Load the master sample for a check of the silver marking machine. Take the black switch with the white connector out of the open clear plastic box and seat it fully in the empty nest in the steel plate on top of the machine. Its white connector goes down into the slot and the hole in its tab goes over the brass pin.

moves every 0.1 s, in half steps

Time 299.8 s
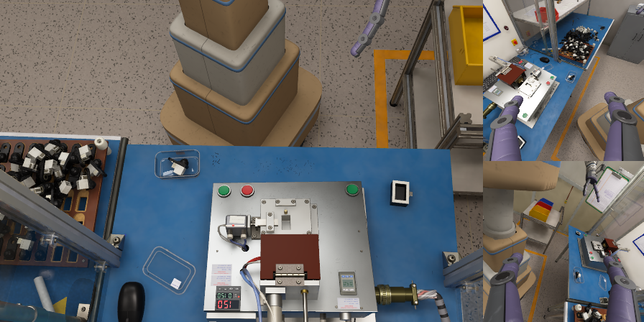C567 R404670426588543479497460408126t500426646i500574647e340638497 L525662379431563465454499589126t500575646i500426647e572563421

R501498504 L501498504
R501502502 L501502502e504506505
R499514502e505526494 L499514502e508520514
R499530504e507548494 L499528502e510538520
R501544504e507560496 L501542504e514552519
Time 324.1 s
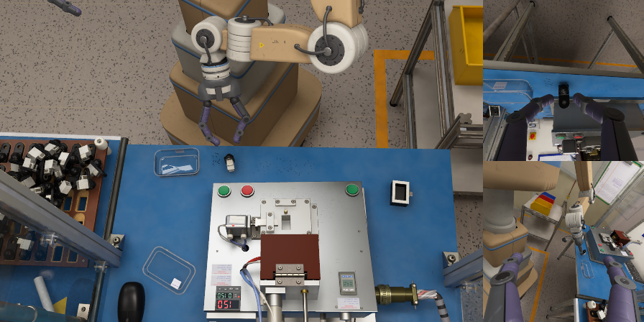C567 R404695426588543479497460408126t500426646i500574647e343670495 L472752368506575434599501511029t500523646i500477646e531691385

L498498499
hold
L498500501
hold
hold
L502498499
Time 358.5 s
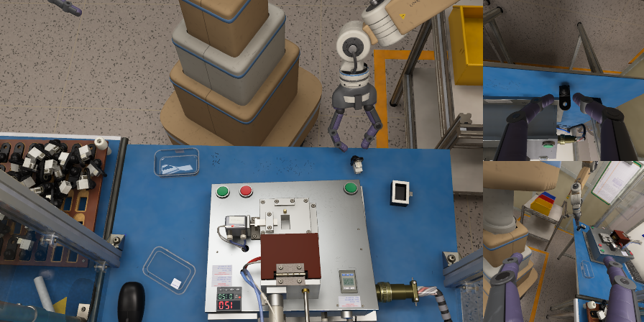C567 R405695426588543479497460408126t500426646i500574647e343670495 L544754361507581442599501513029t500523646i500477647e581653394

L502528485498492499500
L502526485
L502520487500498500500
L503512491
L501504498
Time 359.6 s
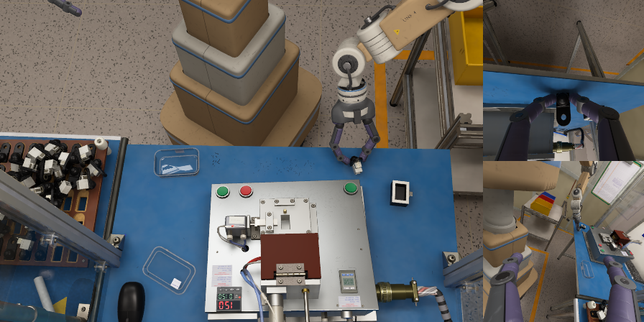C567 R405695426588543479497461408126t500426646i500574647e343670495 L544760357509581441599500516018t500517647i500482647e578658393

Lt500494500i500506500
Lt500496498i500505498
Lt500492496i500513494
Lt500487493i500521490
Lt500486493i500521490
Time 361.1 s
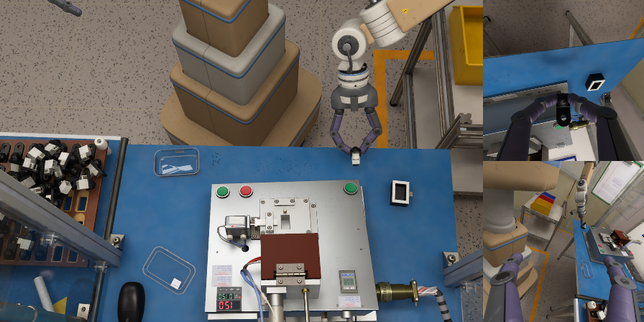C567 R405695426588543479497461408126t500426646i500574647e343670495 L542742355508578438598482491013t500514646i500484646e582646394

L484444488499544467500
L481450487498546465500
L481454485497546463500
L478458483497546461500
L478462483495546462500
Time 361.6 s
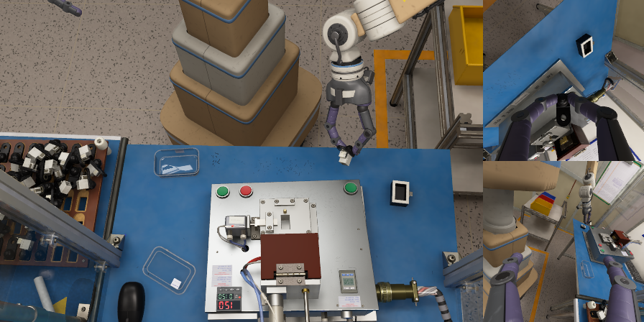C567 R405695426588543479497461408126t500426646i500574647e343670495 L537730350507575434575452454013t500514646i500484646e583640395

L478466483497546461500
L478468483497544461500
L478470482496544459500t500487494i500519492
L478474482496544457500t500485493i500522491
L478476482496542457500t500487494i500520492
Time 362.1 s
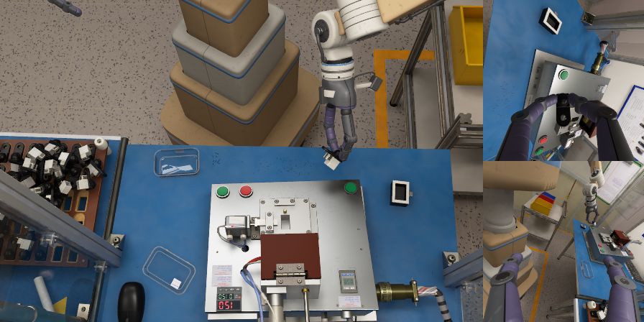C567 R405695426588543479497461408126t500426646i500574647e343670495 L531723345505570429529431434013t500514646i500484646e581643393

L477478480496542457500t500486494i500521491
L477478480495542456500e467540466
L479480479495542456500i500522490e463534467
L477480478495542454500t500485493i500523490e464530469
L476484476495540454500e465528473
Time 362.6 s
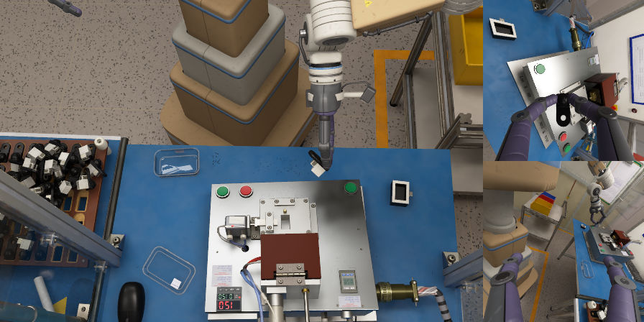C567 R404695426588543479497460408126t500426646i500574647e343670495 L524717339503565424473428437013t500514646i500484646e573651385

L477484478495538454500e467522474
L476486476495540454500t500487494i500520491e471510479
L474486476495538454500t500489495i500517493e472504475
L474486476495538454500t500487494i500520492e473504481
L472486475494538452500t500486494i500521491e478506482
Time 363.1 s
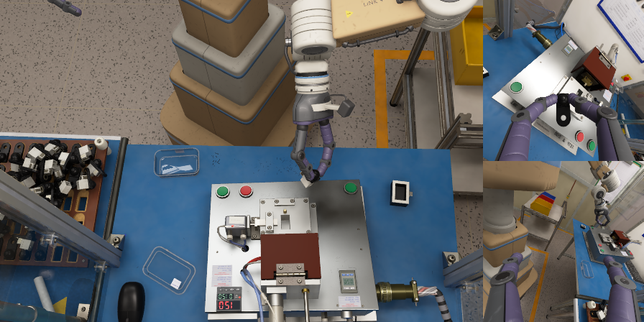C567 R404695426588543479497461408126t500426646i500574647e343670495 L517714331502561421426447458013t500514646i500484646e566653380

L472490475494538452500t500484493i500523490e482504489
L471490473492536452500e487500491
L469492474492536452500
L469496472494536452500
L468500470495534456500
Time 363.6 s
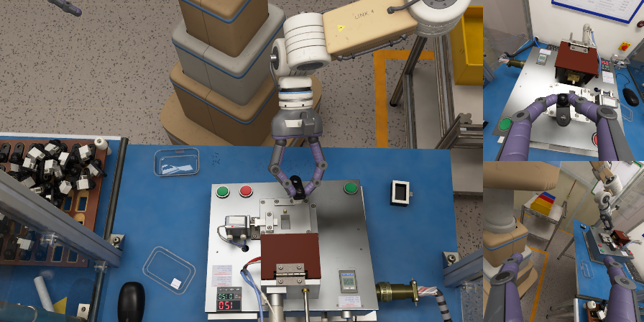C567 R404695426588543479497460408126t500426646i500574647e343670495 L509714323501556417402485488013t500514646i500484646e562654377

L468504468494526466500
L470508469495518476500
L478514475498510486500
L486516481
L493508492
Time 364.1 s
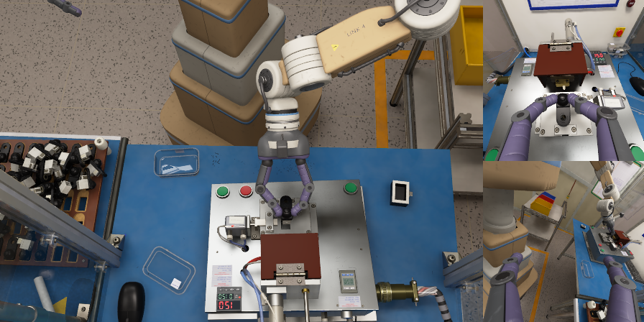C567 R404695426588543479497461408126t500426646i500574647e343670495 L504718315501554416400500499013t500514646i500484646e559652375

L498500501499502502500t500489496i500516494
Lt500494498i500510497
L501496504
Lt500493497
Li500511496
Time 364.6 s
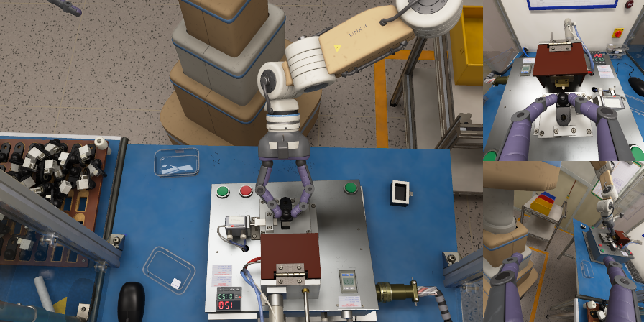C567 R404695426588543479497461408126t500426646i500574647e343670495 L504718315500553415400500500014t500514646i500484647e560652375

hold
hold
L499498502
L498502501
L498506499
L499506498
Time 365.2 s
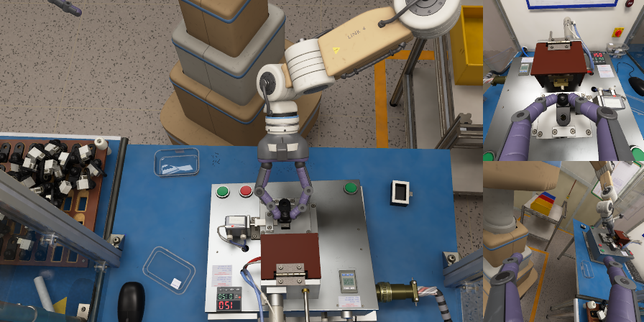C567 R404695426588543479497461408126t500426646i500574647e343670495 L503719314500553415400499500014t500514646i500484647e559652375

L500506500
L500504500
L500504500
L501496502t500492497i500513495
L501496504t500491496i500515494
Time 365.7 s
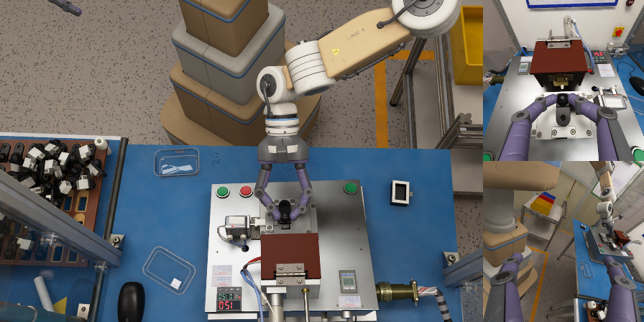C567 R404695426588543479497460408126t500426646i500574647e343670495 L503720314500553415400499500014t500514646i500484646e558652375

hold
hold
hold
hold
hold
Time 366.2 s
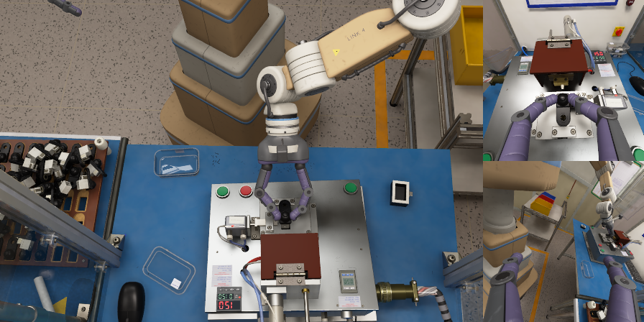C567 R404695426588543479497460408126t500426646i500574647e343670495 L503720314500553415400499500013t500514646i500484646e559652375

hold
L501498502499500498500
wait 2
Li500513495
L501496504t500493497i500511496
L501496504501498502500
hold
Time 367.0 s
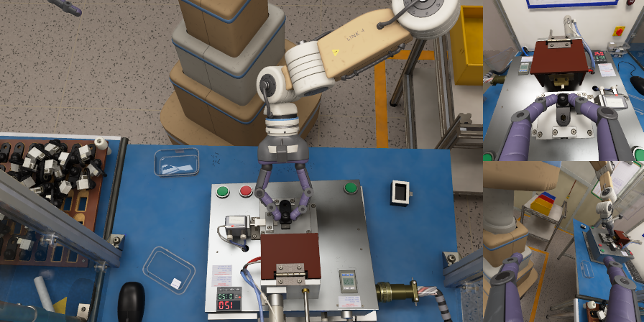C567 R404695426588543479497460408126t500426646i500574647e343670495 L504720314500553415400500500014t500514646i500484646e558652375

L501500502
L501502502
L500502500
L500502500
L502502499
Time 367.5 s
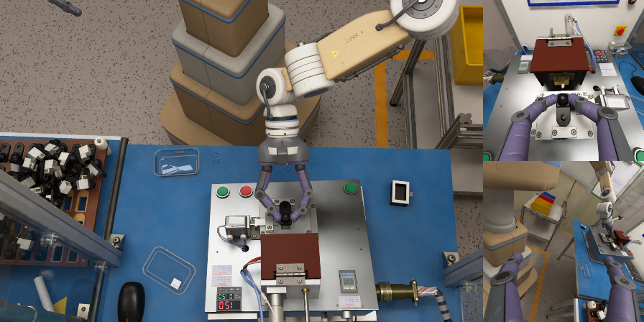C567 R404695426588543479497460408126t500426646i500574647e343670495 L504722314500554416400500499014t500514646i500484646e558652374

L502500499498500501500
L501498502
hold
hold
hold
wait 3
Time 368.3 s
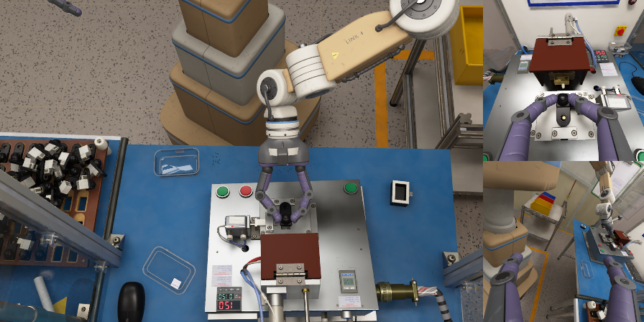C567 R404695426588543479497460408126t500426646i500574647e343670495 L504722313500553415400499499014t500514646i500484646e558652374

L501498502500498500500
L500498500500496500500
L498500501
L499502502
L501504502
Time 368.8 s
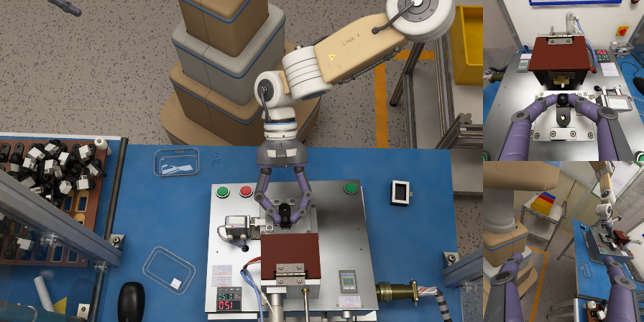C567 R404695426588543479497461408126t500426646i500574647e343670495 L503723313502553415400499497014t500514646i500484646e557653374

L502504501
hold
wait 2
Lt500496499i500507498
Lt500499500i500502500
Lt500501500i500498500
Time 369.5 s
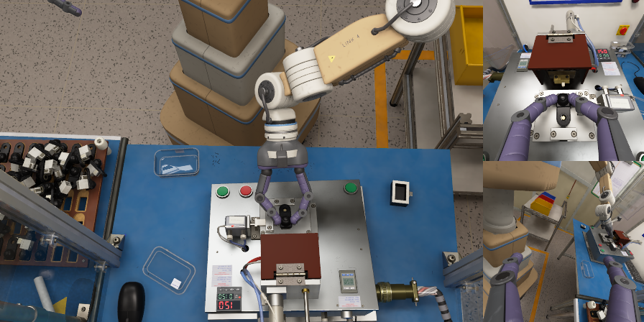C567 R404695426588543479497460408126t500426646i500574647e343670495 L504724313502553415400499497015t500515646i500483647e557653374

Lt500503500i500496500
Lt500506499i500495499
Lt500506500
Li500498500
Lt500504501
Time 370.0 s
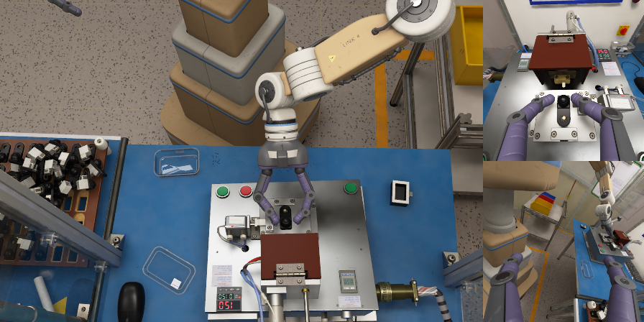C567 R405695426588543479497461408126t500426646i500574647e343670495 L504723313502553415400499497025t500520645i500478646e557653374

Lt500504501
Lt500505501
hold
Lt500506501
hold
Lt500506501
Lt500507502
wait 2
L499494502t500507502
L499490504t500500502i500505500
L500488506t500497501
L502488506t500493499i500505500
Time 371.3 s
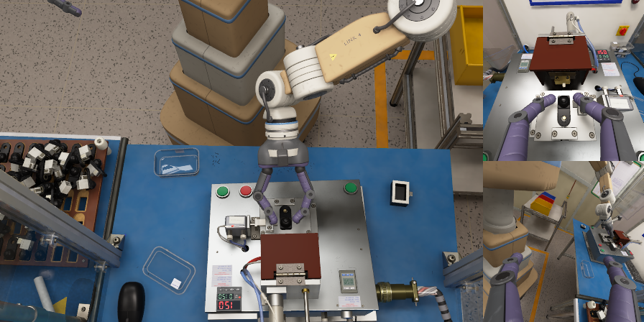C567 R404695426588543479497461408126t500426646i500574647e343670495 L504722313502553415400499497024t500522647i500481646e557653374

L502490508t500492499i500505500
L500492506t500493499i500505500
L499494504t500495500i500505500
Lt500495500i500505500
Lt500495500i500505500
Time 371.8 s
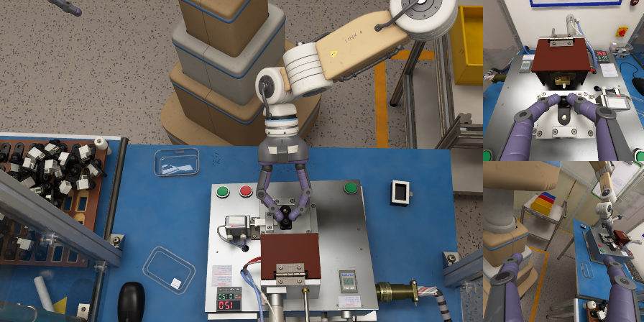C567 R404695426588543479497461408126t500426646i500574647e343670495 L504721314502553415400499497007t500512646i500488647e558653374

Lt500495500i500505500
Lt500495500i500505500
Lt500496500i500505500
Lt500495498i500507497
L501498502t500489495i500516492
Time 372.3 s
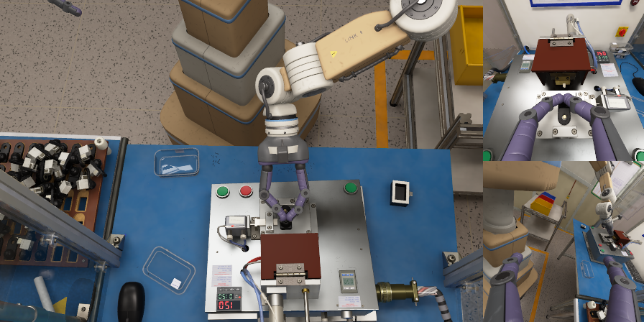C567 R405695426588543479497460408126t500426646i500574647e343670495 L504721314502553415400499497000t500506646i500494647e558653374

L501500502t500494497i500508496
L502500501t500496499i500506498
L502500501t500497499i500505498
L502502499t500495497i500509496
Lt500494497
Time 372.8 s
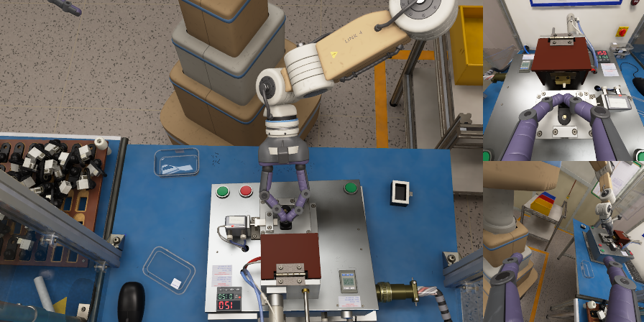C567 R404695426588543479497460408126t500426646i500574647e343670495 L504722314502553415400499497000t500506646i500493647e558653374

L501498502
hold
hold
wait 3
L501490504
L502484506
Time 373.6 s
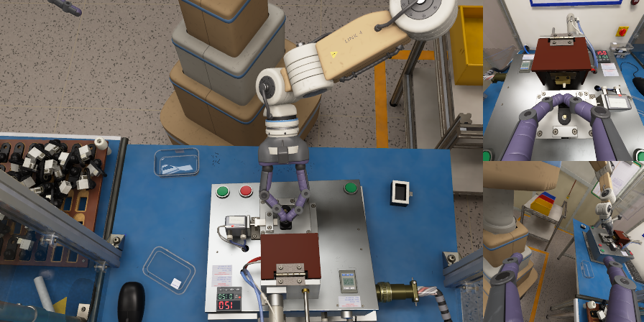C567 R404695426588543479497460408126t500426646i500574647e343670495 L504721314502553415400499497000t500506646i500494647e558653374

L501486504t500494498i500510496e506510507
Lt500493497i500511495e510522512
Lt500492497i500512495e510526514
Lt500491496i500513494e510524514
L499494504500500500500i500514494e508522512
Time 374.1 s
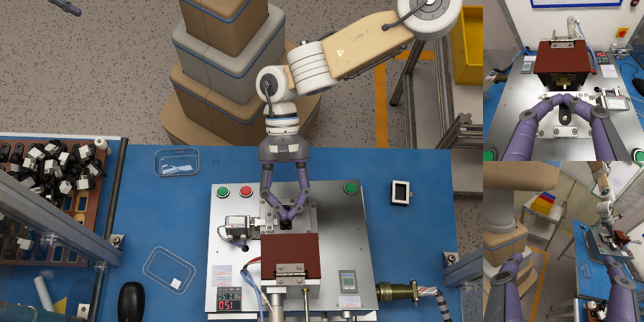C567 R404695426588543479497461408126t500426646i500574647e343670495 L504720314502553415400499497000t500505646i500494647e561657378

L499484517t500498498i500507496e507518510
L498476530t500509500i500493499
L498472536t500517500i500484500
L495476533t500516500i500483501
L493478531500500500500i500488501
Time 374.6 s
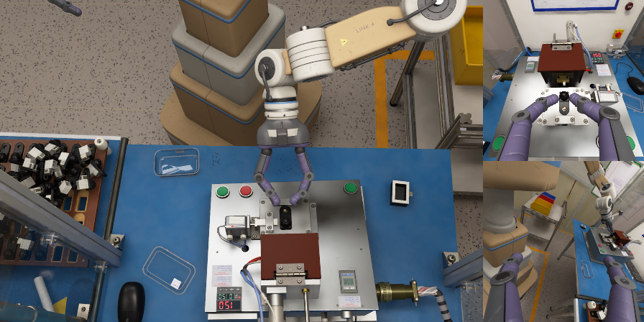C567 R404695426588543479497460408126t500426646i500574647e343670495 L504716321502553416400499498021t500520646i500482646e563664381

L495476531500500500500i500495500e489594541
L500472535e484620567
L504468541e470628590
L509470543e464612590
L506474536e466572562
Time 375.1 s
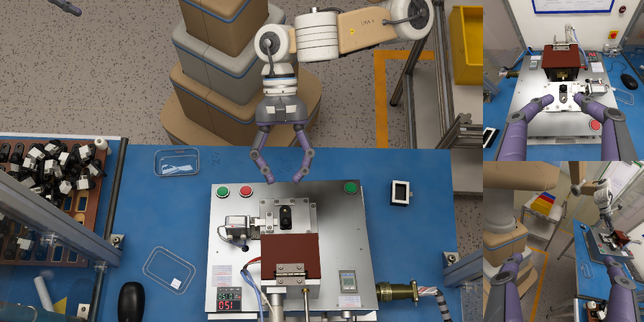C567 R405695426588543479497460408126t500426646i500574647e343669495 L504710330501554416400499498030t500524646i500477646e558692400

L502480522498498499500
L499488511
hold
hold
hold
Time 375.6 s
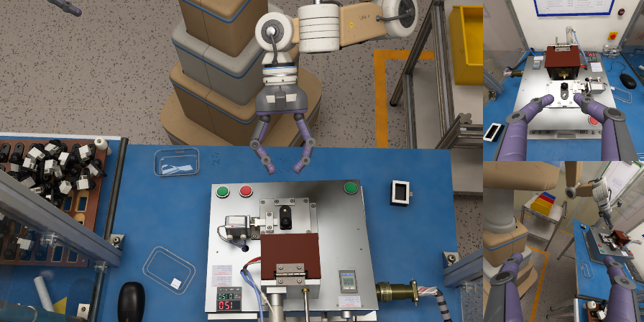C567 R404695426588543479497461408126t500426646i500574647e343669495 L504708332502554416400500497030t500524646i500477646e556697405

hold
L501496502
hold
hold
hold
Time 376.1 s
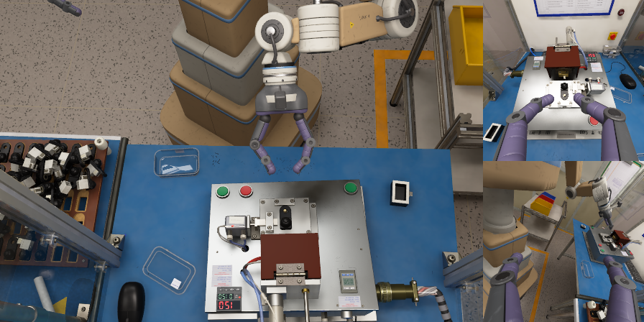C567 R404695426588543479497460408126t500426646i500574647e343669495 L504708332502553415400500497030t500524646i500477646e556697405

hold
hold
hold
hold
hold
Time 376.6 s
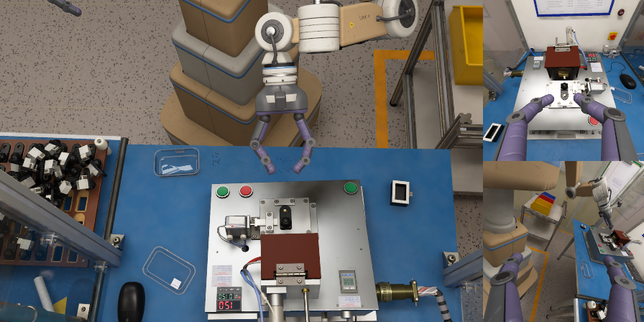C567 R404695426588543479497460408126t500426646i500574647e343669495 L504708332502553415400500497030t500524646i500477646e556697405

done
